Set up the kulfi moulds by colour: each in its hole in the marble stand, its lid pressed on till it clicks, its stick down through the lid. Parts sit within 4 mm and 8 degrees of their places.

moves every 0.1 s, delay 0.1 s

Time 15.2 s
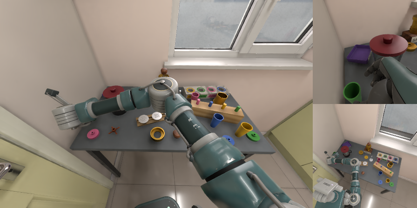C544 R412601348441574533550500587039t515509625i515584625m507544574r490540567l479539559e509556321 E487544

R499501499500498500500
hold
R500498499
R500499499
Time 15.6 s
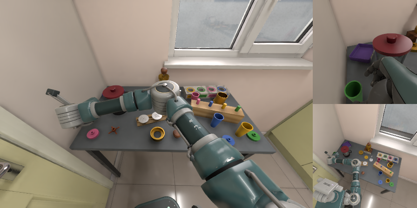C544 R412601348441574532548500588039t515509625i515584625m507544574r490540567l479539559e510559321 E487544

R498502501
R494508503
R490513505
R488516507
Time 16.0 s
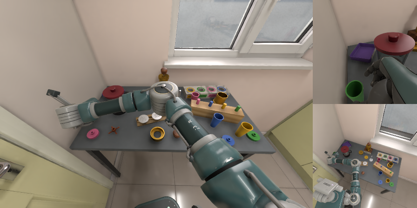C544 R409605350441574532548500588039t515509625i515584625m507544574r490540567l479539559e508560320 E487544

R488515506t500505500i500495500
R489513505t500509500
R493508503t500504500i500495500
R497504501t500503500i500495500
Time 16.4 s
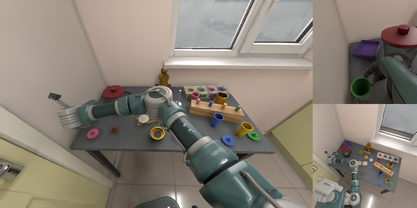C544 R406609352441574532548500588031t515516625i515580625m507544574r490540567l479539559e504563318 E487544

Rt500503500i500495500
Rt500508499i501491499m500500499r500500499
Rt501522496i502480496m500500497r500500497l500501498
Rt502528493i503473493l501500497
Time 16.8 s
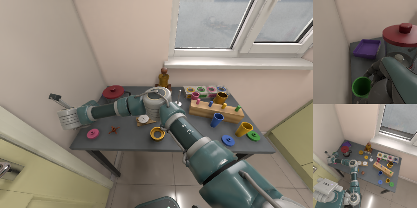C544 R405610352441574532548500588026t515518624i515575625m507544573r490540566l479539559e504564318 E487544

Rt502523495i503478495m500500497r500500497l501500497
R500498499t502518497i502483497m500500497r500500497l501501498
R500490499t501512498i501488498m500500497r500500497l500500498
R500481499t501509499i500491499m500500497r500500497l500500498
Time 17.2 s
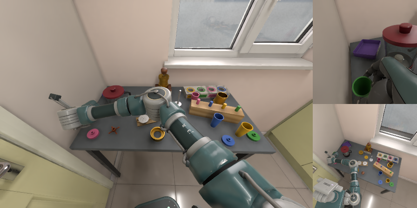C544 R405607352441574532548500588025t515519624i515575625m507544569r490540561l479540555e504563318 E487544

R501472499t501506499i500493499m500500497r500500497l500500498
R501466499t500504499i500495499m500500497l500501498
R501463498t500503499i500496499r499501499l500501499
R500462498i500497500m500500501l500501501
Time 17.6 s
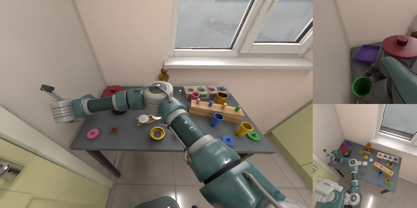C544 R405596352441574532548500588027t515517624i515575625m507544566r490540559l479540553e504556318 E487544

R502462499500501500500t501506500i501495500m500500502r500501501l500500502
R504460500500502501500t501510499i501490499m500500501r500501500l500500501
R511454502500503500500t501511499i501489498m500501498r500501498l500500499
R519449505500504500500t501509499i501491499l500501498e512465501
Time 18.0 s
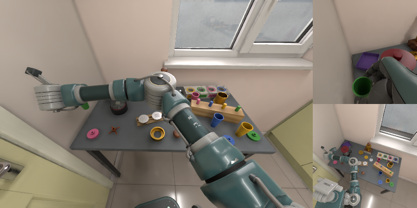C544 R407580352441574533550501586026t515518624i515575625m507544567r490541559l478540554e506547319 E487544

R529451508500505500500t501507499i501493499m500501498r500501498e521464503
R538457511500505500500t500505499i500495499r500501500e529472506
R545466513500505500500t500504500i500496500m500499502r500500501l501499501
R549473515500505500500t500503500i500497500m500499503r500499503l501499502
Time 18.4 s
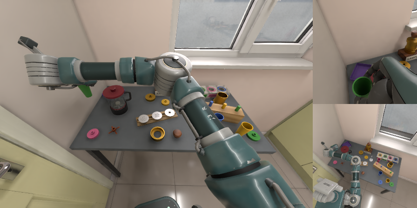C544 R421562357444574537556501583027t515518624i514575625m507545565r490542558l478541553e517535321 E487544

R552481516500505500500t500504500i501496500m500499504l501499503
R553485517500505500500r500499502
R554490517500505500500t500503499i501497499m500500502r500500502
R555494517500505500500m500500502l500500501
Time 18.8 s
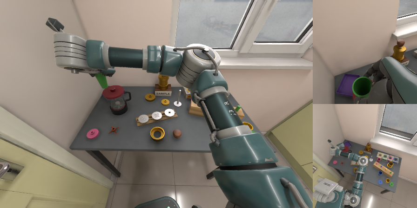C544 R443556364446574541562501579027t515517625i515576626m507544569r490541561l479540555e535532323 E487544

R555497517500505499500r500500502l500500502
R555500517500505499500t500506500i500495500
R554502517500505500500t501510499i501490499m500500499r500500499l500500499
R554505517500505500500t501514498i501486498m500500497r500500497l500500498
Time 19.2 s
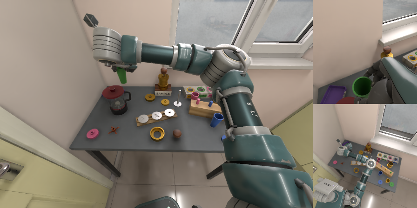C544 R468556372449574545568501574026t515518624i515575625m507544570r490541562l478540556e554533323 E487544

R554506517500505499500t501512498i501488498
R554507517500505499500t501509499i501491499m500500497r500500497l501501498
R553508517500505500500t501507499i501493499m500500497l501501498
R553510517500505500500t500505499i500495499m500501498r500501498
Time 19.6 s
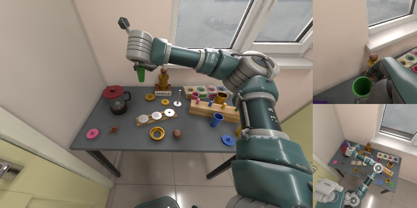C544 R488558379453574548572501570026t515518624i515575625m507544566r490541559l479541554e572537319 E487544

R553511517501504500500t500504500i500496500m500501500r500501500
R553512517501504500500t500503500i500497500m500500502r500500502l500499501
R553512517500505500500m500499503l500499502
R552513517500505500500m500499503r499499503l500499502
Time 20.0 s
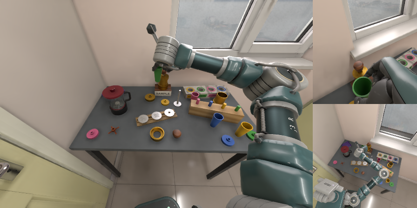C544 R510563386455574551576501565027t515517625i515576626m507544567r491541560l479540554e587543312 E487544

R552514517500505499500t500503500m500500503l500500502
R553516517500505499500t500502500i500497500r500500502
R553516517500505500500m500500502r500500502l501500502
R552516516500505500500i500498500m500500502
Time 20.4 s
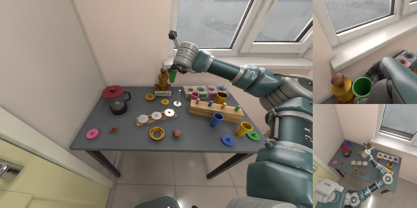C544 R532570394459574554580501560028t515517625i514576626m507544570r490541563l478540557e597548304 E487544

R551517516500504500500
R551518516501505500500r500500501
R551519517501505500500m500500501
R551519516500505500500l500499501
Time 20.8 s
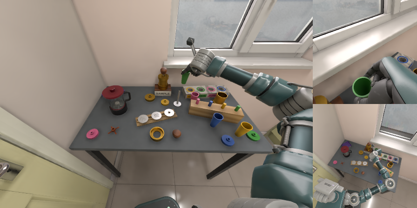C544 R556579402463574556584501554027t515517625i514576626m507544572r490541564l479540558e604552297 E487544

R550520516500505500500e509504489
R550521516500506500500
R549522516501506500500r500500501
R546524514500506499500
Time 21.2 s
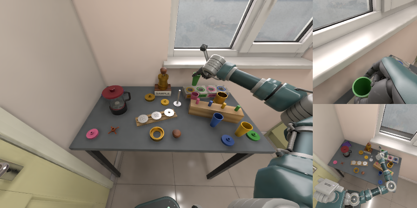C544 R574586408467574559588501548027t515517625i514576626m507544572r490541564l479539558e607554293 E487544

R536522511500506499500
R525518508500506500500
R512510503
R503503500
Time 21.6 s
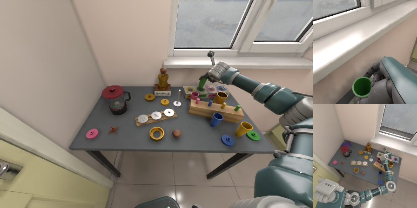C544 R586594411471574561591501542027t515517625i514576626m507544572r490541565l479539559e607556293 E487544

hold
hold
hold
hold
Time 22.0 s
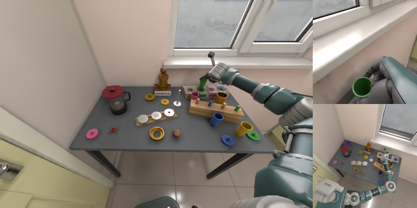C544 R586594412471574561591501542027t515517625i514576626m507544572r490541565l479539559e607556293 E487544

hold
R498498498
hold
hold
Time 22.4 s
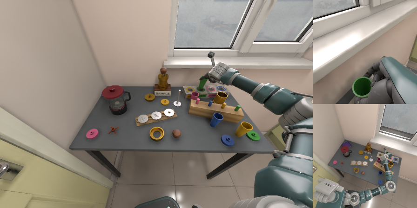C544 R586594411471574561591501542027t515517625i514576626m507544572r490541565l479539559e607556293 E487544

hold
R500506496
R500514494501500499500
R500521494
R499522497
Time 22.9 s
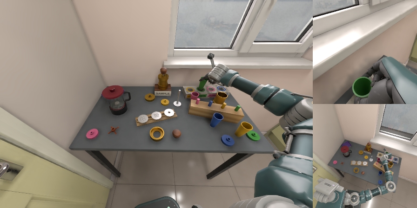C544 R586598410472574561591500542027t515517625i514576626m507544572r490541565l479539559e608558292 E487544

R499521498
R499517499
R499509499
hold
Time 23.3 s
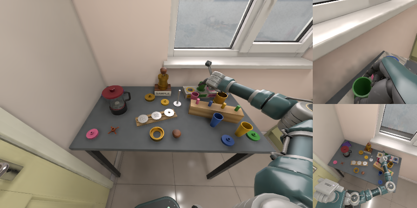C544 R586606410472574561591500542027t515517625i514576626m507544572r490541565l479539559e607560293 E487544

hold
hold
R499500499t500501500i500499500
Rt499500500i500500501
Rt500499500i500501500
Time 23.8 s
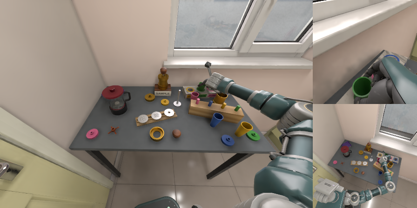C544 R586607410472574561591500542028t515517625i514577626m507544572r490541565l479539559e607560293 E487544

Rt500498500i500502500
Rt500497500i500503499
Rt500497500i500503500
Rt500497500i500504500m500500501
R499499498i500503500r500500501l500500501
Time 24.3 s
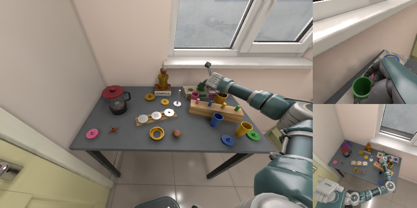C544 R586607410472574561591500542033t515513625i514580626m507544573r490541565l479539559e607560293 E487544

R500492496t500496500i500504500m500500501
R502480493m500500501
R505469483500502500500
R509466469499505499500
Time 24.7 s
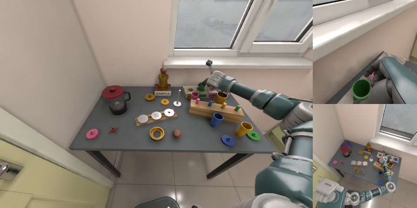C544 R587600407472574562591500541039t515510625i514584626m507543574r490541566l478539560e609558290 E487544

R512472455499507499500
R514481447499507499500
R515490444499507500500
R515494443499507500500
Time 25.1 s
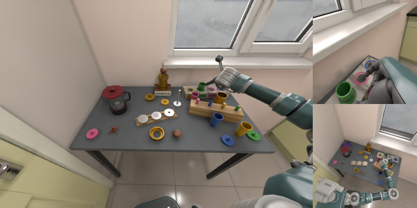C544 R592592388479575563595500532039t515510625i514584626m507544574r490541566l478539560e617556276 E487544

R514497442498507500500
R514500442498506499500
R514502442499506499500
R515503442499506500500
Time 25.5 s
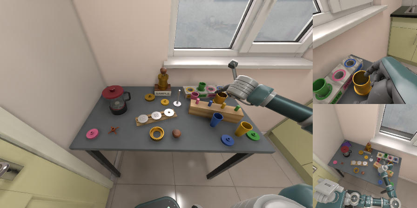C543 R599591365485576564597499523039t515510625i514584626m507544574r490541566l478539560e623555257 E487544

R515504442499507500500
R515505442498507500500
R514507443498507500500
R515508443498507500500
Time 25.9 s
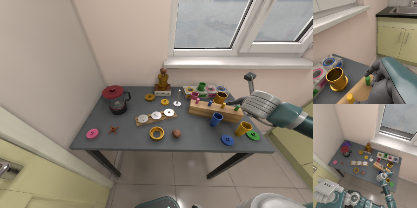C543 R605593342491577563599500514039t515510625i514584626m507544574r490541566l478539560e624552236 E487544

R515510444499507499500
R515511445499507499500e488516442
R512514454498508500500e489521452
R509516468498508501500
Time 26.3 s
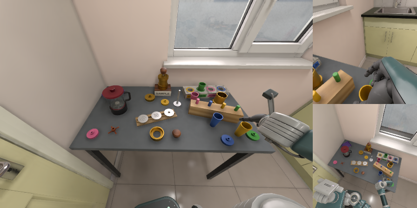C543 R611598321498578563600499503039t515510625i514584626m507544574r490541566l478539560e620555215 E487544

R506513482498506500500
hold
hold
R499500500
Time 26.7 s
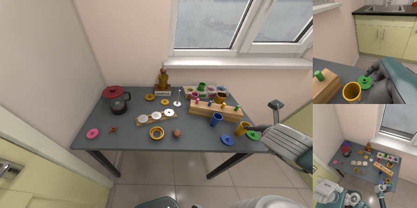C543 R613601316502579562600499498039t515510625i514584626m507544574r490541566l478539560e619554211 E487544

R499500500
R499501501
R497504506
R496509510
R496513513500500501500
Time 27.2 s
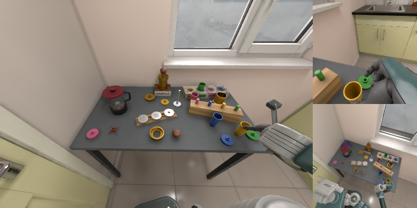C543 R612604319502579562600499498039t515510625i514584626m507544574r490541566l478539560e620554214 E487544

R497515514t500502499
R498513513t500507499i500495499
R498511510t500505500i500491500
R499507505t500504500i500496499
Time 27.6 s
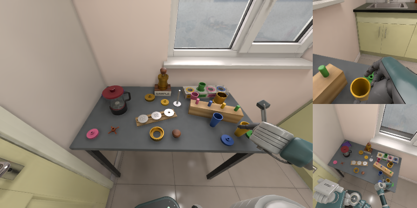C543 R612609323501579562600500498032t515514624i514579626m507544574r490541566l478539560e622555221 E487544

Rt500504500i500496500
hold
Rt501502500i501495500
Rt501510499i502487498m500500498r500500498l500501498
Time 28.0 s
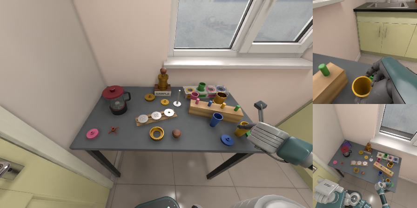C543 R612610323501579562600500498027t515517624i515575626m507544574r490541566l478539559e622555222 E487544

Rt502519497i503480496m500500497r500500497l501500497
Rt501517497i502484497m500500497l501501497
Rt501514498i501487498m500500497r500500497l501501497
Rt500510498i500490498m500500497r500500497
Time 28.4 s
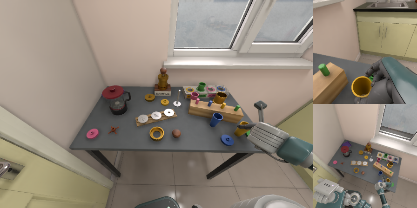C543 R612610323501579562600500498025t515518624i515574625m507544570r490541562l479540556e622555222 E487544

R499499501t501507499i500492499m500500497l500500498
Rt501505499i501494499m500500497r500500497l500500498
Rt501504500i501496500m500500497r500501498
Rt500503500i500497500m500500499r500501499
